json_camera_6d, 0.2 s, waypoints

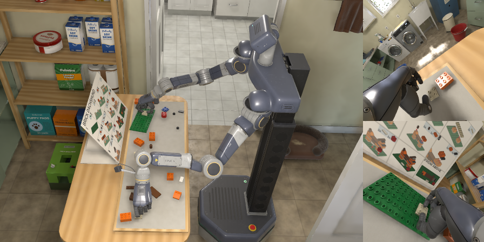R -208 -46 2075, -5 74 67, -98 -15 10, 8, tips 18 31 106, 18 63 107, 7 45 62, -10 42 56, -22 42 51. L -182 381 1552, -5 73 68, -3 -68 73, 19, tips 17 -23 106, 17 -70 108, 6 -43 74, -10 -40 66, -22 -39 60. Base. Camera 2253, 4 -74 -67
{"right": {"position": [-0.208, -0.046, 2.075], "rotation": [-0.177, 0.652, -0.737, -0.983, -0.153, 0.101], "gripper": 0.008, "thumb": [0.018, 0.031, 0.106], "index": [0.018, 0.063, 0.107], "middle": [0.007, 0.045, 0.062], "ring": [-0.010, 0.042, 0.056], "little": [-0.022, 0.042, 0.051]}, "left": {"position": [-0.182, 0.381, 1.552], "rotation": [-0.999, -0.016, -0.050, -0.026, -0.679, 0.734], "gripper": 0.019, "thumb": [0.017, -0.023, 0.106], "index": [0.017, -0.070, 0.108], "middle": [0.006, -0.043, 0.074], "ring": [-0.010, -0.040, 0.066], "little": [-0.022, -0.039, 0.060]}, "base": [0.000, 0.000, 0.000]}

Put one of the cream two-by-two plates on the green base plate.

{"right": {"position": [-0.208, -0.037, 2.082], "rotation": [-0.179, 0.654, -0.735, -0.983, -0.150, 0.106], "gripper": 0.000, "thumb": [0.017, 0.033, 0.105], "index": [0.019, 0.057, 0.105], "middle": [0.007, 0.044, 0.063], "ring": [-0.010, 0.043, 0.056], "little": [-0.022, 0.042, 0.051]}, "left": {"position": [-0.183, 0.381, 1.552], "rotation": [-0.999, -0.015, -0.049, -0.026, -0.679, 0.734], "gripper": 0.019, "thumb": [0.016, -0.023, 0.106], "index": [0.017, -0.070, 0.108], "middle": [0.006, -0.043, 0.074], "ring": [-0.010, -0.040, 0.067], "little": [-0.021, -0.039, 0.060]}, "base": [0.000, 0.000, 0.000]}
